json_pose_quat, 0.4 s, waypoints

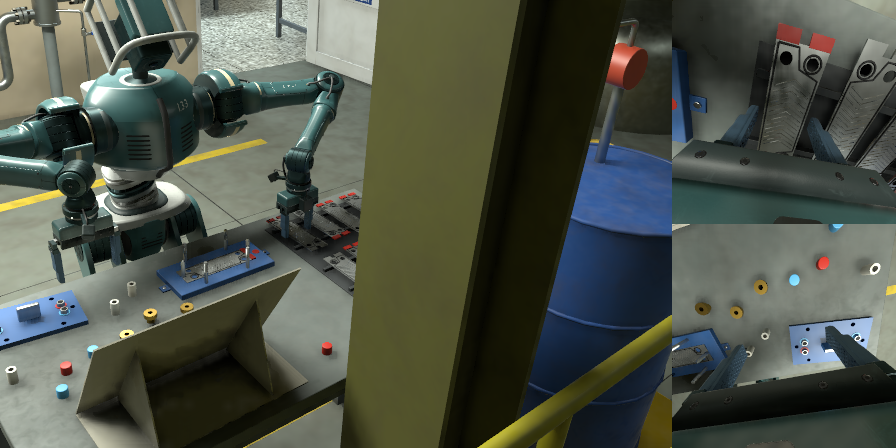R 359 -302 170, 1 0 -100, 0 -100 0, 110. L 279 308 24, -1 0 -100, -5 100 0, 70. Base. Camera 1640 -743 1041, -65 57 -50, 63 77 6
{"right": {"position": [0.359, -0.302, 0.170], "rotation": [0.002, -1.000, 0.000, -0.003], "gripper": 0.110}, "left": {"position": [0.279, 0.308, 0.024], "rotation": [0.004, 0.024, -1.000, 0.000], "gripper": 0.070}, "base": [0.000, 0.000, 0.000]}

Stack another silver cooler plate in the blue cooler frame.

{"right": {"position": [0.359, -0.302, 0.169]}, "left": {"position": [0.279, 0.309, 0.021], "rotation": [0.004, 0.025, -1.000, 0.000]}}
